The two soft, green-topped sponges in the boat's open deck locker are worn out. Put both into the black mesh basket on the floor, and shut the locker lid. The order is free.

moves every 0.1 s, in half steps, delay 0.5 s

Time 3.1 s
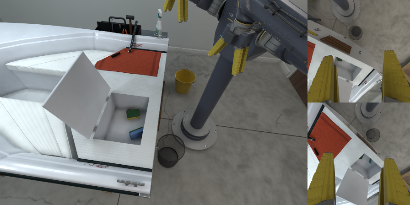C551 R531583458500600500549500413110e503553534 L579598384500600500549500413110e628559315

hold
L491508501500494500500
L480518502500486500500
L467530504502478501500
L456540505501472503497
L448546507501466503500
L445548508501464503500
L445548508501464504500
L446548506501464504497
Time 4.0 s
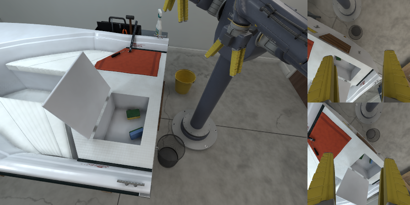C551 R531583458500600500549500413110e503553534 L576600384500600500555500417110e626560316

L446548506501464503500
L445550508501462503500
L445550508501462503500
L445548508503464505497
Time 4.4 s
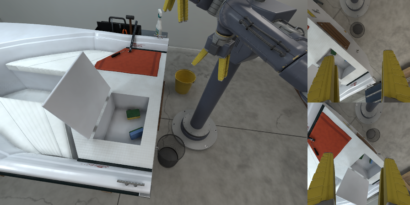C551 R531583458500600500549500413110e503553534 L567609385499600501572501431107e618566317

L446548506503464505500
L446548506503464503500
L445550508503464503500
L445550508503464505497
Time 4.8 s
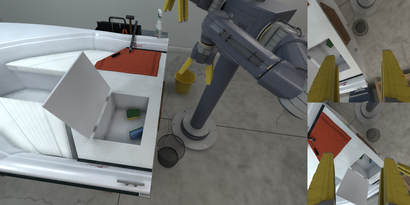C551 R531583458500600500549500413110e503553534 L555619387497600501588503453104e609574319

L445550508503464505500e469550519
L446548506503464503500e468550521
L447548508503464503500e470548522
L447550508503464503497
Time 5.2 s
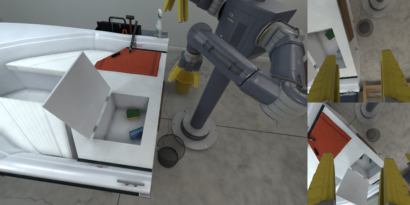C551 R531583458500600500549500413110e503553534 L541631388495600502598505483101e602583322

L445550508503464503500
L445550508503464505500
L448550507503464505500
L448550507505464506497
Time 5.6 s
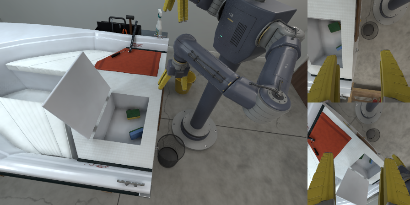C551 R531583458500600500549500413110e503553534 L530642390493600503599507510099e595593327

L445550508505464504500
L445550508503464503500
L447550508503464505500
L447550508505464506500
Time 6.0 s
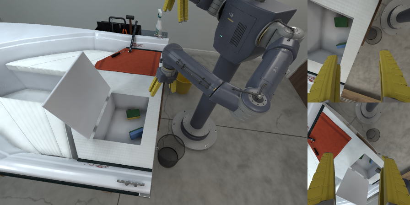C551 R531583458500600500549500413110e503553534 L518653392490599503593508537096e589602332

L447550508506464506500
L447550508505464506500e481532534
L447550508504466508500e481528534
L447552508504466508500e481524534
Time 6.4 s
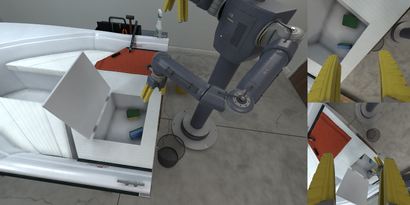C551 R531583458500600500549500413110e503553534 L506664393488599503579508561093e583611339

L449552509506464508500e483524534
L451552510505464510500e483520534
L451552510505464512500e485524533
L451552510505466512500e485522535
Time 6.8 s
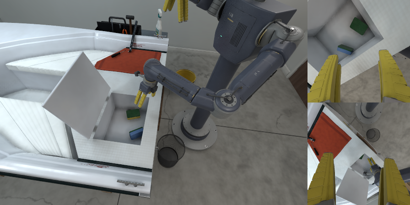C551 R531583458500600500549500413110e503553534 L495675395484599503559508580093e578620347

L453552510507466513500e487524536
L455552511506466514500e487522534
L457552511505466516500e489524536
L458550514505468516500e488522538
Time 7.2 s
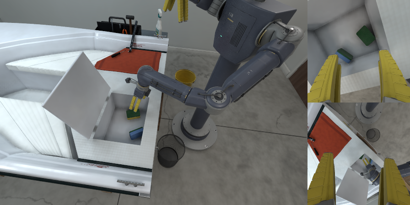C551 R531583458500600500549500413110e503553534 L484687397478598501536507593093e574625355

L460550513508468515500e490524539
L462546513508470515500e490520539
L469538511506476514500e490512532
L476528509503482511500e492508525
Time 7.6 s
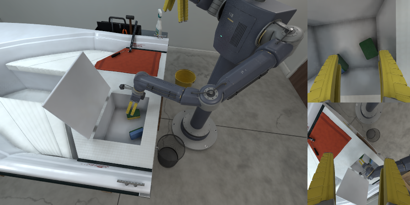C551 R531583458500600500549500413110e503553534 L474698399470595499510504599093e570630363

L486516504502488507500e495506515
L493506502
hold
hold
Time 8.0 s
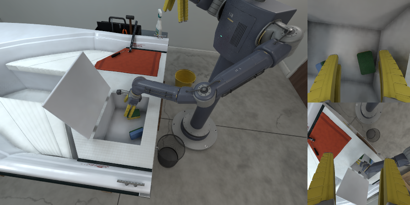C551 R531583458500600500549500413110e503553534 L466709402461592496487499599093e567634372

L500502500
L502518501
L502538501
L502550501501498498500
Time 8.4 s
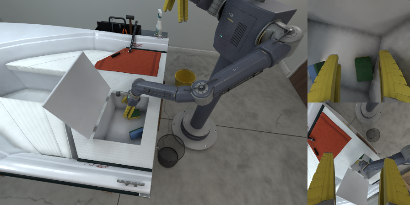C551 R531583458500600500549500413110e503553534 L463712403457590494480497598093e566636376

L502556501
L503558503
L502556501499498497500
L502548501
L502538501
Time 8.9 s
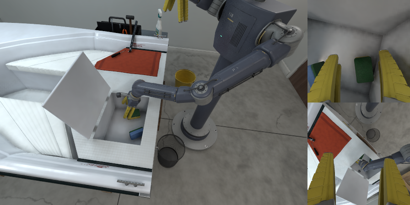C551 R531583458500600500549500413110e503553534 L463716403457590494480497598093e566638378

L503522499
L500506500500500500500
hold
L500500500500500500460
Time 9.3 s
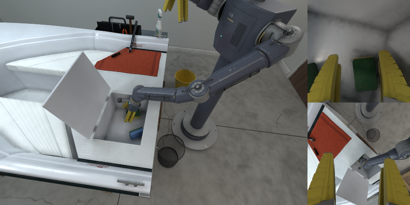C551 R531583458500600500549500413110e503553534 L464728403459591494478497598093e566643387

L500500500500500500460
L500500500500500500460
hold
L500500500500500500460
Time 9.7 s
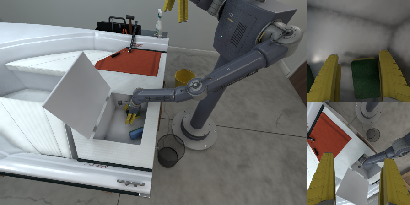C551 R531583458500600500549500413110e503553534 L464733403460591494478497598093e566645392

L500500500500500500461
hold
hold
hold
hold
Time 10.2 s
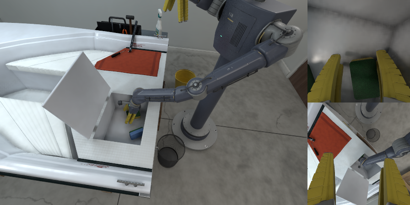C551 R531583458500600500549500413110e503553534 L464733403460591494478497598078e566645392

L500496500
L499474497
L498448493
L497422489
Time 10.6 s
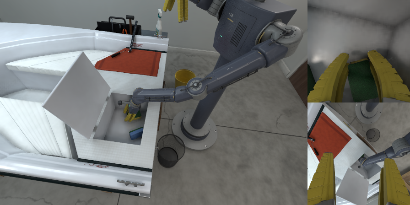C551 R531583458500600500549500413110e503553534 L464733403460591494478497598041e566645392

L498404487
L498392485
L498390485
L498390485
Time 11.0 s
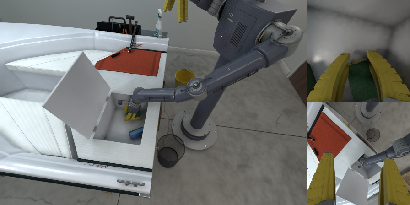C551 R531583458500600500549500413110e503553534 L464731403460591493478497598041e566644390

L497392484
L498406487
L499426491
L499458496
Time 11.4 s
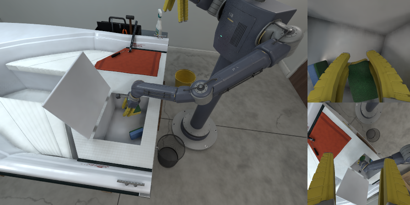C551 R531583458500600500549500413110e503553534 L464712401459591493478497598041e566635376

hold
L500500500
hold
L503498499
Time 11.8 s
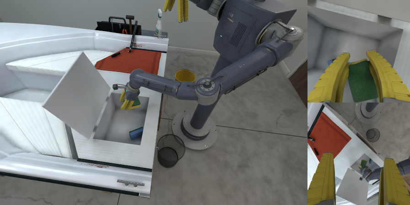C551 R531583458500600500549500413110e503553534 L463689397459591493478497598041e565622366

L525488493499498496500
L551474485499496489500
L572462477500496485500
L589462471503496484500
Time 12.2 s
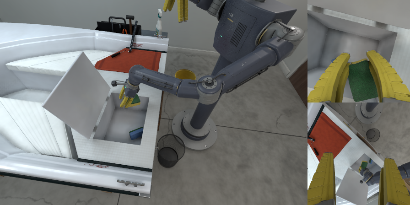C551 R531583458500600500549500413110e503553534 L463684397460591494478497598041e565618365

L600468469504496482500
L604476470505494483500
L604486470505494483500
L606498470507496483500
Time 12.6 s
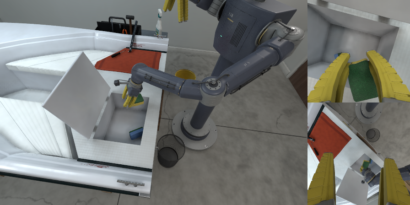C551 R531583458500600500549500413110e503553534 L471680395464593492476499597041e567616360

L606510470507496485500e567510441
L604522470508496488500e572520443
L599534471509498490500
L597544472509498492500
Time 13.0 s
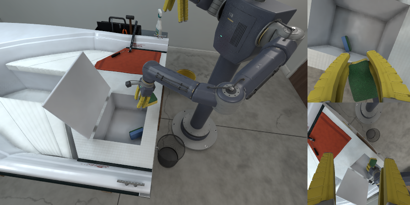C551 R531583458500600500549500413110e502553534 L492674388475597494472499596041e576609345

L592556474507498492500
L586564475506498494500
L577572476506498495500
L570578476505498497500
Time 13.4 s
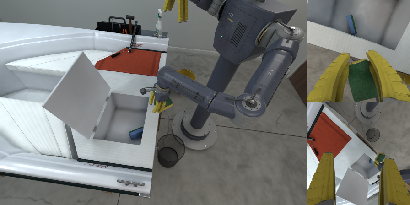C551 R531583458500600500549500413110e502553534 L514676382483598498470496595041e590610332

L564586478503498497500
L557590480
L548594481
L541598482500498500500
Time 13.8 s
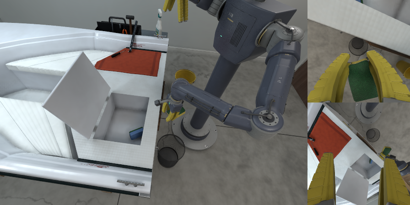C551 R531583458500600500549500413110e502553534 L533689376487599503468493595041e607617324

L535600484
L529602486
L523604488499498502500
L518606491
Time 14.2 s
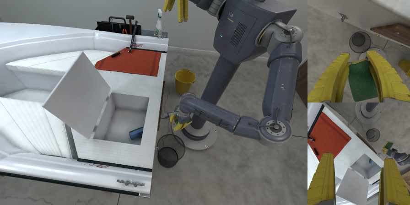C551 R531583458500600500549500413110e503553534 L546707372489599505467491594041e620626321

L513606493
L508606494e496550532
L503606497497498501500
L499606497
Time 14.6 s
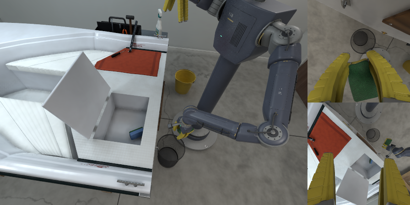C551 R531583458500600500549500413110e503553534 L553729369489599505466491594041e627637323

L497606503499498504500
L495606509498498506500
L495606515496498505500
L491604520496498505500
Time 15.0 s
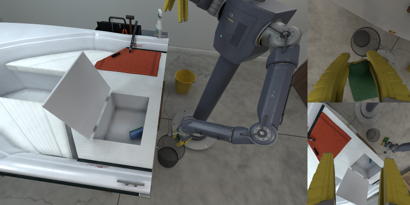C551 R531583458500600500549500413110e503553534 L555753367488599505465491593041e629649329

L491602529494498506500
L493600536493498508500
L493598542493498510500
L494594546490498512500
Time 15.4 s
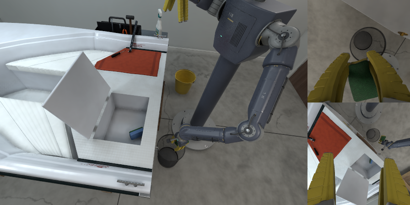C551 R531583458500600500549500413110e503553534 L555776368487599504464492593041e626662340

L496584551490498512500
L498572547490498512500
L498556541491498510500
L498540533493500508536
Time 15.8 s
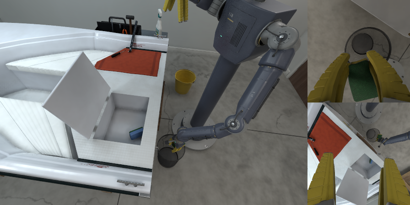C551 R531583458500600500549500413110e503553534 L554798374482598501463493593041e622675358

L498520518
L498506506
hold
L498500499
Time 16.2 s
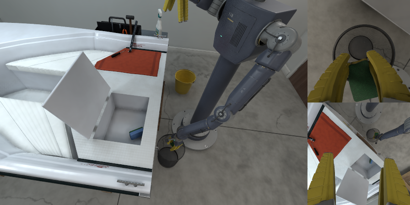C551 R531583458500600500549500413110e503553534 L553816384475597494463496593041e617686382

hold
hold
hold
hold
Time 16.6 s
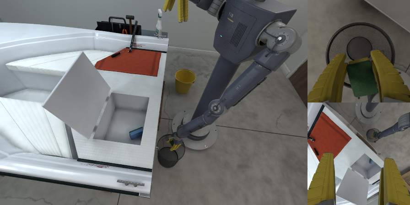C551 R531583458500600500549500413110e503553534 L553819388472596492463497593066e613688396

hold
hold
hold
L497484482501498498500
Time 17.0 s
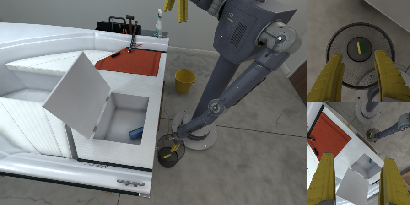C551 R531583458500600500549500413110e503553534 L553819388472596492463497593077e613688396

L493464462504498495500
L491442441507498492500
L493424437509498492500
L497412436509498492500e527448368
L502408440509500492500e521440381
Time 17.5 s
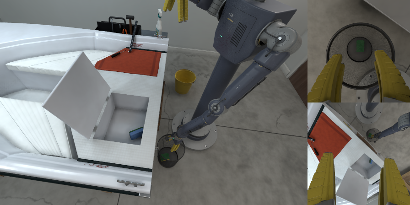C551 R531583458500600500549500413110e503553534 L553819388473596492463497593077e612688396

L501404444506500494500
L502402448506498494500
L502398453506498494500
L501396456
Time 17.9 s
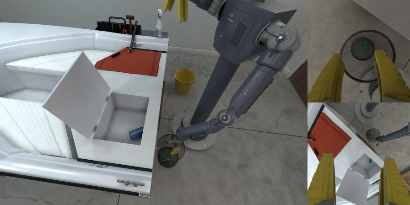C551 R531583458500600500549500413110e503553535 L551806375477597495461495592077e618683374

L502396461504500495500
L501396463504500495503
L498394466
L496392472503498497500
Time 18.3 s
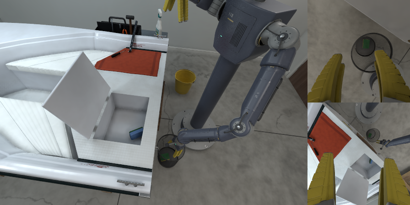C551 R531583458500600500549500413110e503553534 L552785364482598499460493591077e624670350

L493390475
L490390478503500499500e506432456
L487392481
L485390483
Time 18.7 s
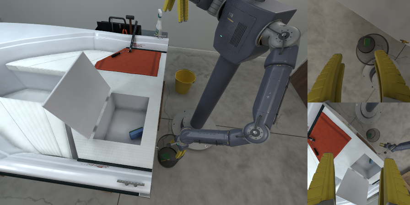C551 R531583458500600500549500413110e503553534 L552763355484599501459493591077e628656335

L480392485
L474392488
L466392494
L461396496500500500500
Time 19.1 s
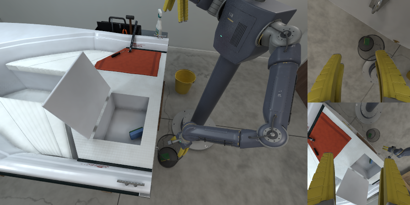C551 R531583458500600500549500413110e503553534 L551739350485599502459492591081e632642324

L450402499499498502500
L441406502499498502500
L431414506497498501500
L422424509497498503500
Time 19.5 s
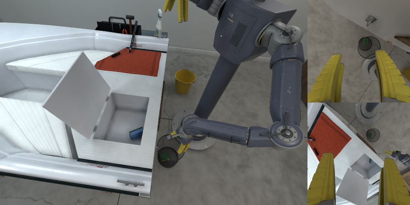C551 R531583458500600500549500413110e503553534 L546716347485599502459492591081e632630318

L412436512497498503500
L403446514495498503500
L398460516494496505500
L395472519492494506500
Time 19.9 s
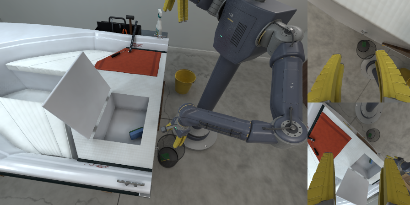C551 R531583458500600500549500413110e503553534 L535695347483599501458492590081e625620316

L394486523492494506500
L391498526492494506500
L395516528490494505500
L401532529488492505500
